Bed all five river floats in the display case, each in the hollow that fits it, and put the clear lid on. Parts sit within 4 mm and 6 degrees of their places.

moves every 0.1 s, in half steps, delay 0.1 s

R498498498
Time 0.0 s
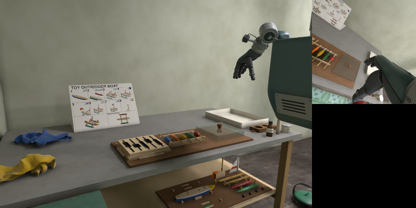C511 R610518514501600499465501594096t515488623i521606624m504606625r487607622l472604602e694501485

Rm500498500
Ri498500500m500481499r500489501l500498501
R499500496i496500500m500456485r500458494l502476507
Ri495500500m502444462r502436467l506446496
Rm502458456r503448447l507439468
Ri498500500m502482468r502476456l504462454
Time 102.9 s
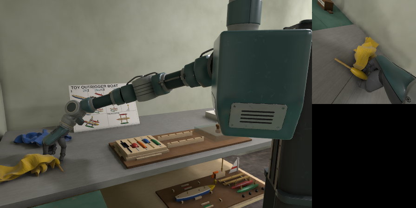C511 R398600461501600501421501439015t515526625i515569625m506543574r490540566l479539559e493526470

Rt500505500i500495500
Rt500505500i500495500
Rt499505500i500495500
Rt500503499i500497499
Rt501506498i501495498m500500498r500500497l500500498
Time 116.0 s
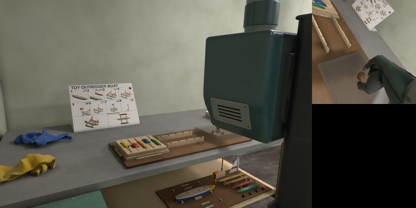C511 R592586545501600500417500556023t515521624i515573625m506543574r490540566l478539560e654508469

hold
hold
R499498496
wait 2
Rt500502500i500498500
Rt500504500i500496500
hold
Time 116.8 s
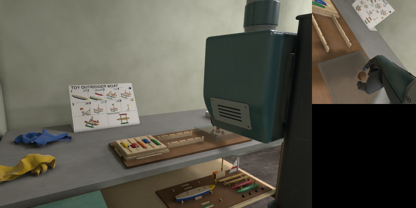C511 R592587545500600500417500556021t515522624i515573625m506543574r490540566l478539560e654508469

Rt500504500i500496500
Rt500503500i500496500
Rt500503500i500496500
Rt500503500i500496500
Rt500503500i500496500
Rt500499500i500499500
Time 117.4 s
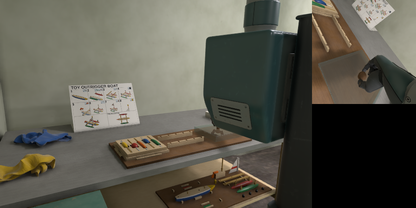C511 R592587545500600500417500556013t515527624i515567626m506543574r490540566l478539560e654508469

Rt500503499i500496499m500500499r500500499l500500499
Rt500508498i501492498m501500497r500500497l501500497
hold
Ri501492498m500500497r500500497l501501497
R499492496t501508498m500500497r500500497l501501497
R499484496m500500497
R498466498m500500497r500500497l500500498
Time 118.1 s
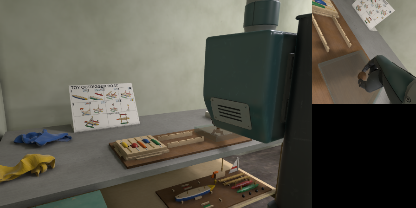C511 R592587544501600500417501556012t515528624i515566625m507544569r490540562l479540555e654508469

R497450496m500500497r500500497l500500498
R487442492
R476448485m500500497r500501498l500501498
R459464477
R443482469
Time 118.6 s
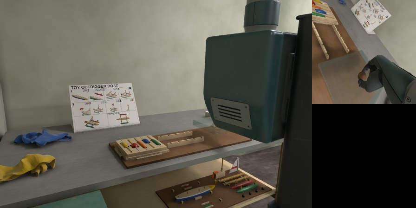C511 R589575543500600500417500556012t515528624i515566625m507544565r490540558l479540552e656506468

R424494460m500501498r500501499l500501499e484494518
R413498453
R405496450
R404498448r499501499
R402496448
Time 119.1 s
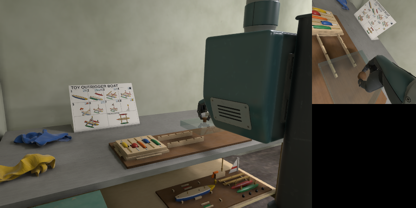C511 R567574532501600500417501556012t515528624i515566625m507545563r490541557l478542551e652505472

R400496445
R400498445r500502499e447504536
R402498446e441500537
R402496448e435504536
R402496448e433506534
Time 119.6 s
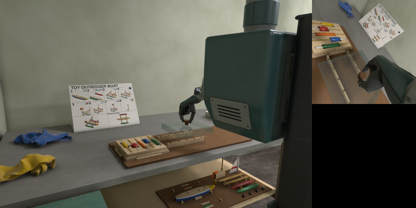C511 R541574519501600500417501556012t515528624i515566625m507545563r490543556l478542551e639506481

R402498446500500502500e428510531
R402498446e422510529
R402496448e416510526
R402498448e413512521
R404498448e407512517
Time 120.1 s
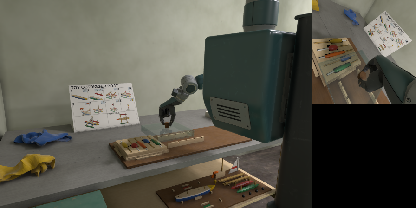C511 R515574505501600500417501556012t515528624i515566625m507545563r490543556l478542551e618508489

R404498448e408512511
R411498451e413512505
R419502454e419512500
R436508464e432508498
R451512472
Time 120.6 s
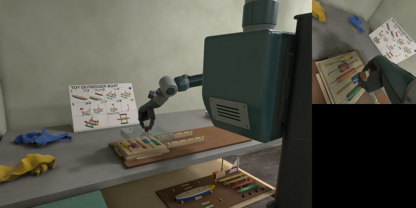C511 R491575493501600500417501556012t516528624i515566625m507545563r490543556l478542551e594512492

R470512482
R483510488
R493506493
R497502496
hold
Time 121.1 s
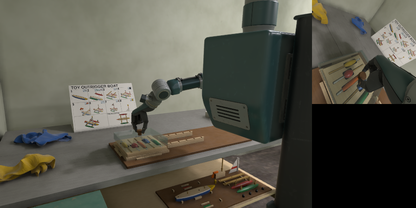C511 R485578490501600500417501556012t516528624i515566625m507545563r490543556l478542551e585514491

hold
hold
R500498498
hold
hold
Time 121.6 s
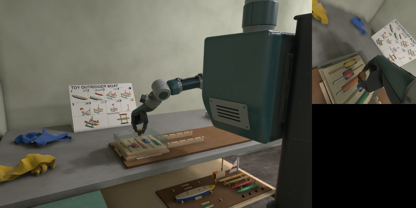C511 R485578490501600500417500556012t516528624i515566625m507545563r490543556l478542551e585514491

R500500498
R500502500
R501504504
R503504504
R502504502
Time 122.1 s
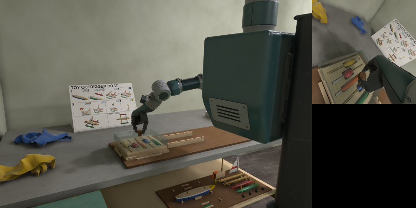C511 R485579491501600500417500556012t516528624i515566625m507545563r490543556l478542551e586514491

R500500500
R500498500t499507499
hold
R500498498
Rt501509498i501491498
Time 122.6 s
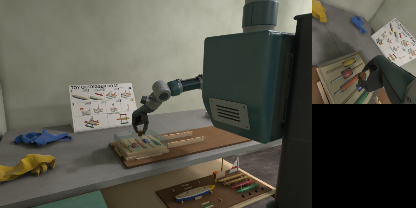C511 R485580492501600500417500556012t514528624i515566625m507545563r490543556l478542551e586515491

hold
hold
R498498498500502500500
R498498498500504500500
R499500496500506500500
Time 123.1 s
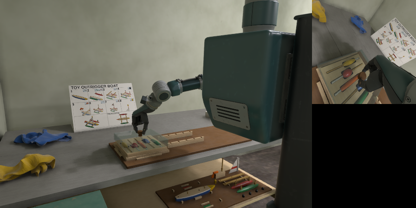C511 R485580492501600500418500557012t515528624i515565625m507545563r490543556l478542551e586515491

R500500496498508498500
hold
R498500498
R499502496
R499504496
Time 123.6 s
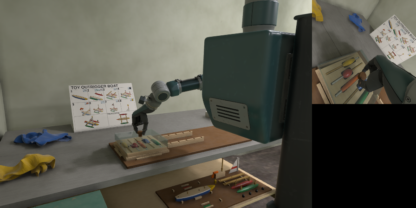C511 R485580492501600499420502560012t515528624i515565625m507545563r490543556l478542551e585515490

R500506496
R500508498
R500498498
hold
hold
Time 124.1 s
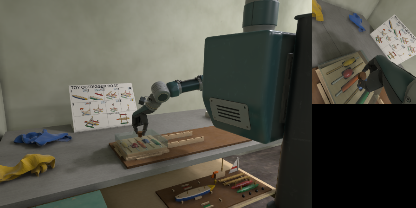C511 R485581492501600499420502560012t515528624i515565625m507545563r490543556l478542551e585516490

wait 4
R499498496
R499496496
R499494496500498500500
R499494496502496500500
hold
R500498498500498500500
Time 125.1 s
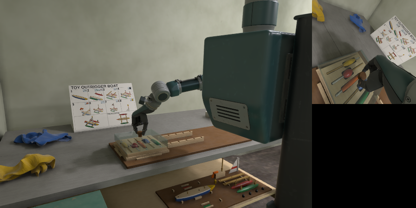C511 R485580492501600500419501558012t515528624i515565625m507545563r490543556l478542551e585515490

R500502498
R500504498
R498508498
R498508498
R500508496
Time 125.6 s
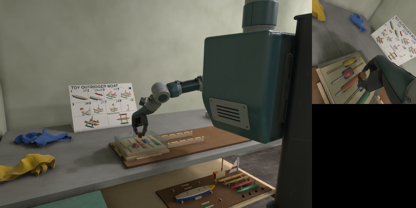C511 R485582492501600499419502558012t515528624i515565625m507545563r490543556l478542551e585516490

R500508496
R500508498
R498508498
R499506496
hold
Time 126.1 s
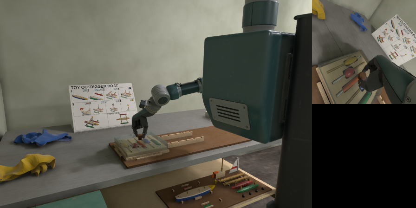C511 R485584492501600499418502558012t515528624i515565625m507545563r490543556l478542551e585518490

R500502498
hold
R500498498
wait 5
Ri501492498
Rt501504499i501496499
Rt500499500i500501500
R500496498
Rt500498500i500502500
R499492496t500498500i500502500
R499486496t500497500i500503500
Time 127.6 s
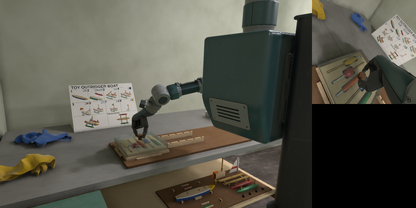C511 R485584492501600499419502558015t515526624i515567625m507545563r490543556l478542551e585518490

R500470496t500492500i500508500m500499505r500500503l500500502
R503452494t500487500i500513500m500499506r500498506l500499503
R506434485t500484500i500515500m500500507r500496505
R511424473i500511500m500500506r500498505l501498505
R517432460m500500505r500501503l500499503e513460506
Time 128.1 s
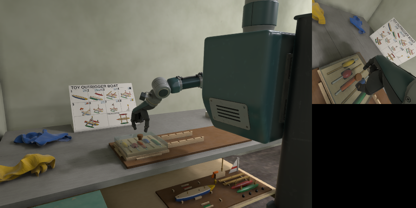C511 R486574491501600499418501558033t515514624i515581626m507544569r490541561l478541554e586513491

R522446450r500501503l500500503
R525468449r500500502l500500502
R522484452m500500501
R517494464r500499501
R511498475r500499501l501500501
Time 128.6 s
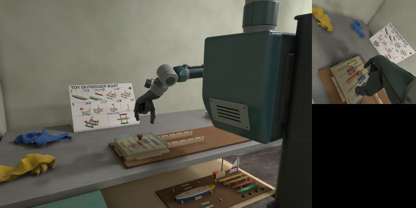C511 R492562479501600499419501558043t515507624i515586626m507544574r490541565l478540558e589507492

R504500486
Rl501499501
R499500496
hold
hold
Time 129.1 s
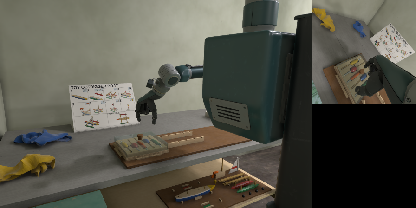C511 R493562476501600499419502558043t515507624i515586626m507543574r490540566l479539560e590507492

hold
hold
hold
hold
hold
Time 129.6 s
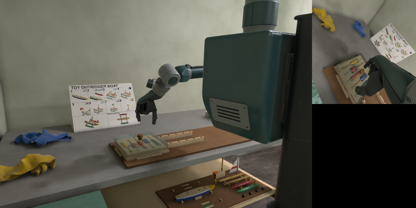C511 R493562476501600499419502558043t515507624i515586626m507543574r490540566l479539560e590507492

done
